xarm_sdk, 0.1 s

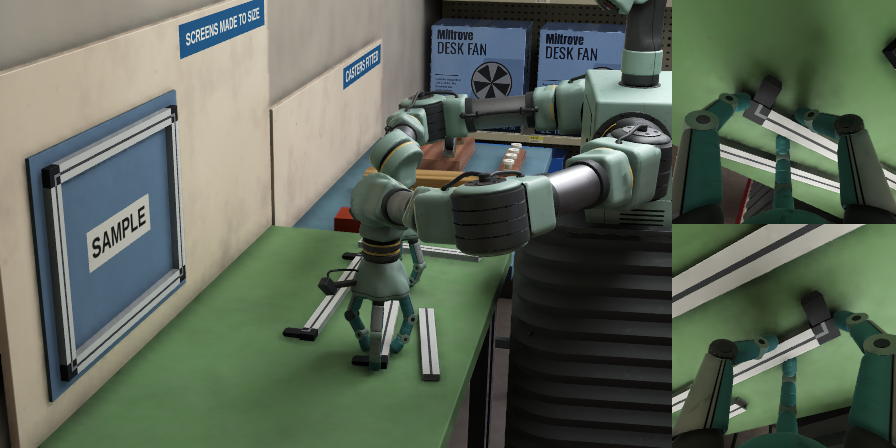R 428 15 863, 0 -3 -100, -85 -52 2, 53, tips 0 -16 144, 59 32 146, -13 16 144. L 421 304 866, 0 2 -100, 89 -46 -1, 50, tips 0 23 146, 45 -23 149, -21 -14 146. Base. Camera 241 1811 1581, 15 -93 -32, -99 -16 0
right.set_servo_cartesian([428.3, 14.7, 862.6, 179.0, -1.2, -58.6])
right.set_gripper_position(320)
right.move_thumb(0.0, -16.2, 143.7)
right.move_index(58.7, 32.3, 145.8)
right.move_middle(-13.3, 16.1, 144.1)
left.set_servo_cartesian([421.1, 304.5, 865.5, -179.6, -1.3, 62.6])
left.set_gripper_position(297)
left.move_thumb(0.0, 22.9, 146.1)
left.move_index(44.6, -23.2, 148.7)
left.move_middle(-21.1, -14.0, 146.4)
base.move(0.0, 0.0, 0.0)

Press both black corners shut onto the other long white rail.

right.set_servo_cartesian([427.8, 19.8, 861.3, 180.0, -0.1, -57.8])
right.set_gripper_position(103)
right.move_thumb(0.0, -9.2, 140.7)
right.move_index(39.7, 22.3, 146.8)
right.move_middle(-4.4, 7.1, 139.1)
left.set_servo_cartesian([420.4, 297.7, 864.0, -180.3, 0.1, 62.1])
left.set_gripper_position(201)
left.move_thumb(0.0, 40.9, 146.1)
left.move_index(2.6, -5.2, 132.7)
left.move_middle(-34.1, -21.0, 145.4)
base.move(0.1, 0.1, 0.0)
